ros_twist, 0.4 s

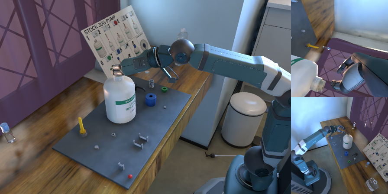R 611 82 267, 76 -41 -51, 53 84 11, 13, tips 16 27 123, 16 66 124, 6 44 73. Base. Camera 251 712 721, 30 -72 -63, -92 -38 0

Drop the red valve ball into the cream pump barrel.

twist: {linear: {x: -0.074, y: 0.121, z: -0.059}, angular: {x: 0.50, y: 0.47, z: -0.06}}
gripper: {position: 0.019}
thumb: {thumb_x: -0.001, thumb_y: -0.003, thumb_z: 0.001}
index: {index_x: -0.001, index_y: 0.004, index_z: 0.001}
middle: {middle_x: 0.002, middle_y: 0.000, middle_z: 0.000}
cmd_vel: {linear: {x: 0.000, y: 0.000}, angular: {z: 0.000}}
